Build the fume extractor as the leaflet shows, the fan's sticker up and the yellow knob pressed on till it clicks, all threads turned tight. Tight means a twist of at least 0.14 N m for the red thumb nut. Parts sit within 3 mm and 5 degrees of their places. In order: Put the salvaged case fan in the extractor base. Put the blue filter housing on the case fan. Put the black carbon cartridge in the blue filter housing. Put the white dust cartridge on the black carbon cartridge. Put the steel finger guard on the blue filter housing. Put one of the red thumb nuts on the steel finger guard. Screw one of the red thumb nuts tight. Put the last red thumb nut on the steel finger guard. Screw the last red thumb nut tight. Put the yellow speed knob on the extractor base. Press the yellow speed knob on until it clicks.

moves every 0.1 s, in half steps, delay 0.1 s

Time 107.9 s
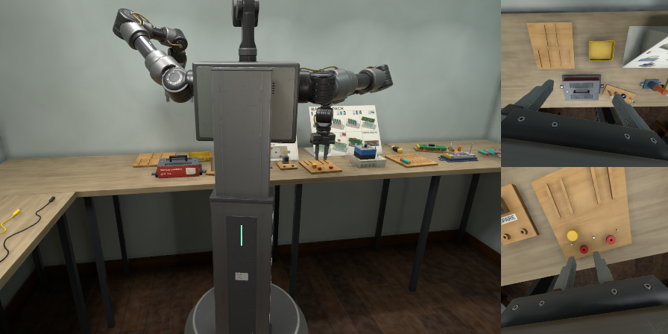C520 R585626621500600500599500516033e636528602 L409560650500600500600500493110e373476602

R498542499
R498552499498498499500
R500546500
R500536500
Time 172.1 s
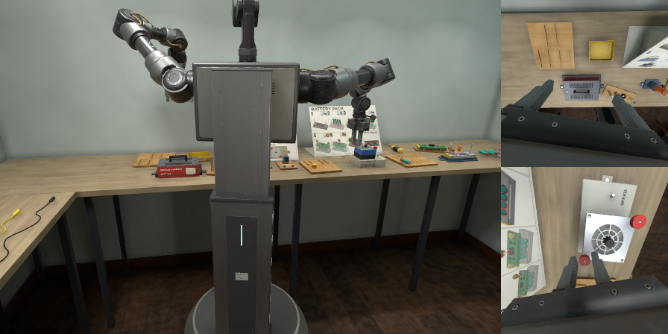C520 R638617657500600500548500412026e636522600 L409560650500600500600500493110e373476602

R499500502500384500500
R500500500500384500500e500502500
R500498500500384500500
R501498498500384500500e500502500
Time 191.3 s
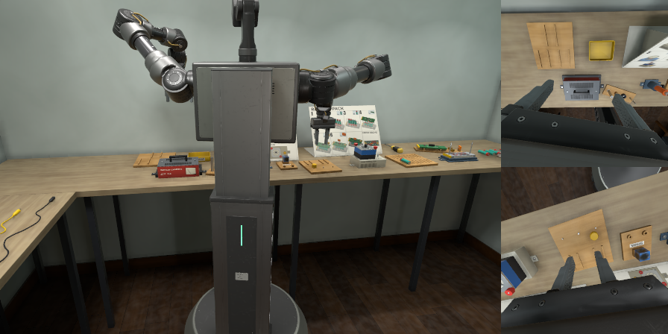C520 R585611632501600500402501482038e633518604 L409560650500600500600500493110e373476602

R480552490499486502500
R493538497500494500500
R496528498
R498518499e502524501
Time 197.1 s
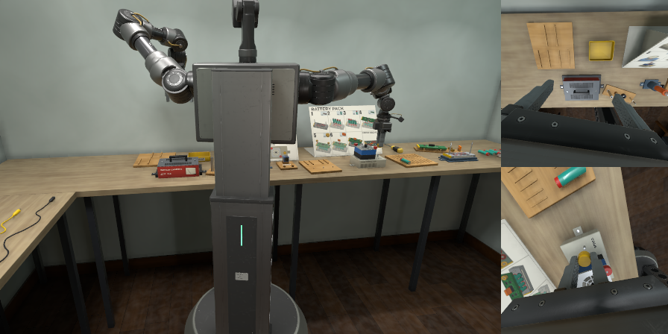C520 R668616651499600500503500400023e637528601 L409560650500600500600500493110e373477602

R500506500
hold
hold
hold
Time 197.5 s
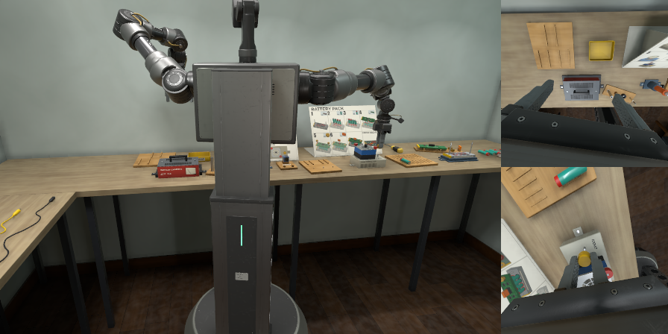C520 R668617651499600500503500400023e636529601 L409560650500600500600500493110e373477602

R498508499
R498516499
R500526500
R500530500498502499500
R501528498
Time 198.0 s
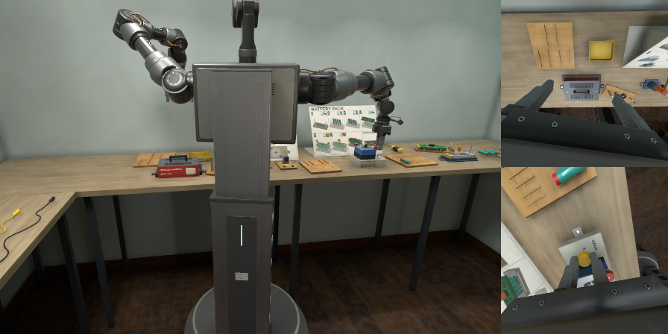C520 R667620651499600500503500400023e636531601 L409560650500600500600500493110e373477602

R500518500501500498500
R500512500
R498508499
R500508500
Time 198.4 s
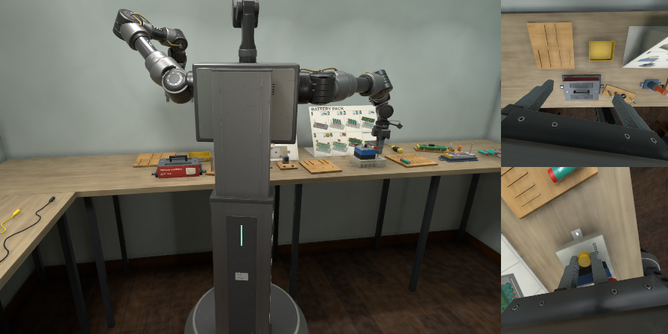C520 R667625651500600499503499400023e636534602 L409560650500600500600500493110e373477602

R500510500
R500512500
R500512500
R500510500
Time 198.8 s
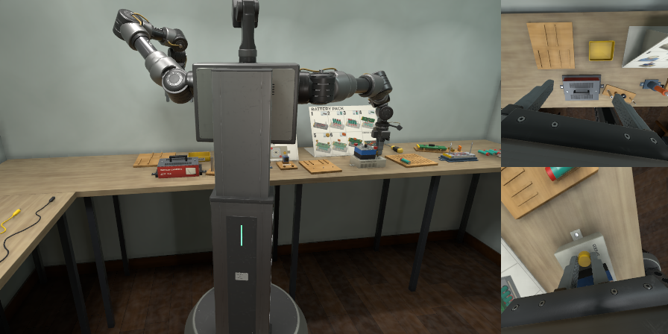C520 R667627651500600499503499400023e635535602 L409560650500600500600500493110e373477602

R500508500
hold
R500502500
hold
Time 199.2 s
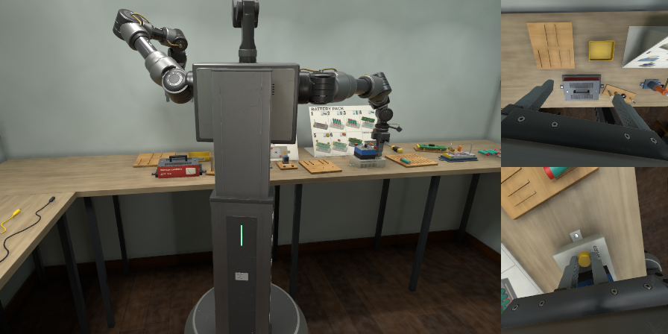C520 R667629651500600500503499400023e635536603 L409560650500600500600500493110e373477602

hold
hold
R500502500500500500512
hold
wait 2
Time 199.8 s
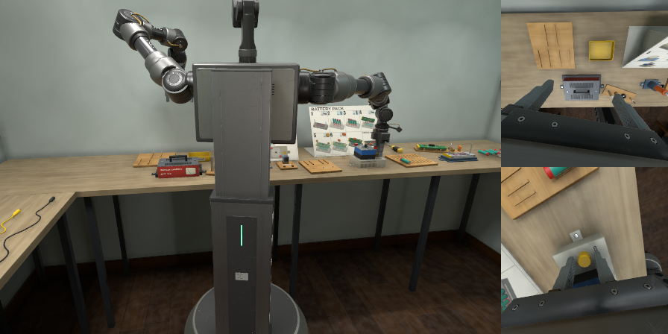C520 R667629651500600499503499400035e635537603 L409560650500600500600500493110e373477602

R498496499
R498482499
R500472500
R500476500
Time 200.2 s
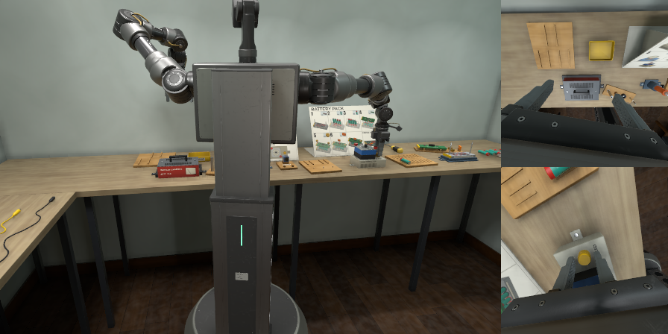C520 R667627651500600500503500400035e635536602 L409560650500600500600500493110e373477602

hold
hold
R500500500500500500475
hold
hold
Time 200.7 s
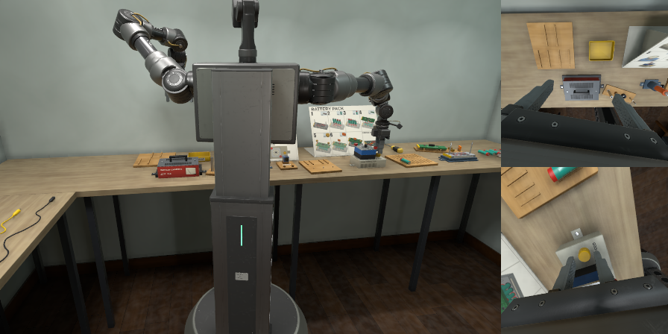C520 R667625651500600500503500400035e636534602 L409560650500600500600500493110e373477602

hold
hold
hold
R500502500
R500508500
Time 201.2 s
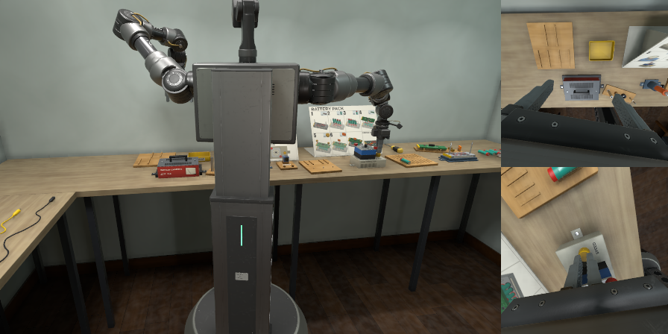C520 R667625651500600500503500400010e636534602 L409560650500600500600500493110e373477602

R500512500
R500514500
R500514500
R500518500
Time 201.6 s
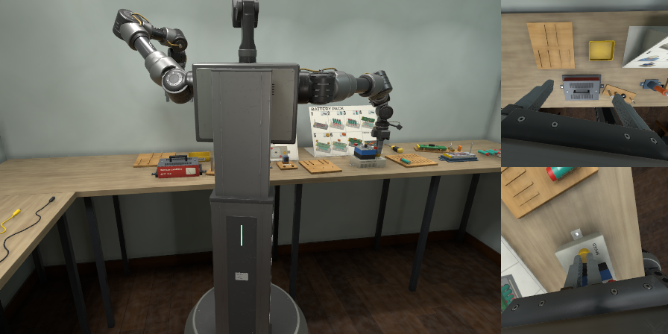C520 R667626651500600500503500400010e635535602 L409560650500600500600500493110e373477602

R500522500
hold
hold
hold
R500506500
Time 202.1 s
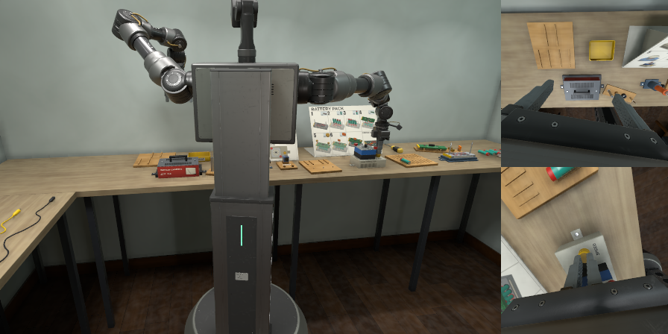C520 R667626651501600500503500400010e635535602 L409561650500600500600500493110e373477602

R500492500497500501524
R500490500
hold
hold
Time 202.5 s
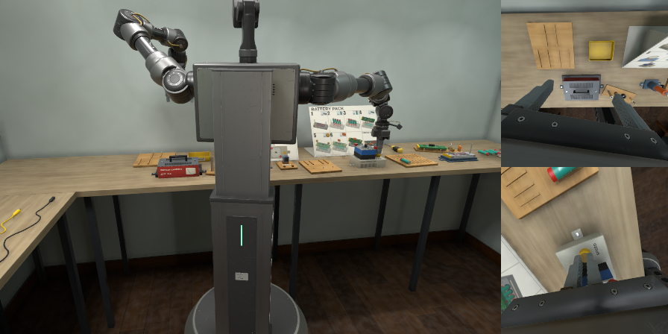C520 R667625651500600499503499400015e635534602 L410561650500600500600500493110e373477602

hold
hold
R502504501
R500514500
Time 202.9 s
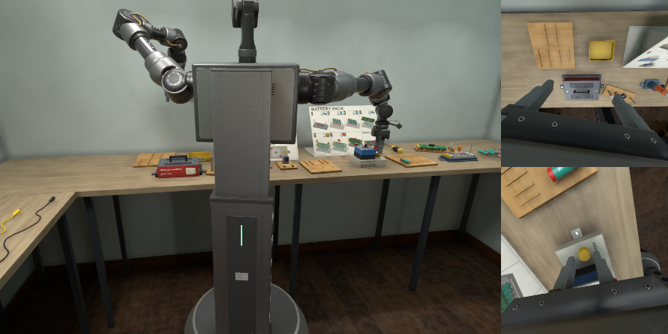C520 R667625651500600499503499400034e635534602 L409560650500600500600500493110e373477601

R498524499
R498520499
hold
hold
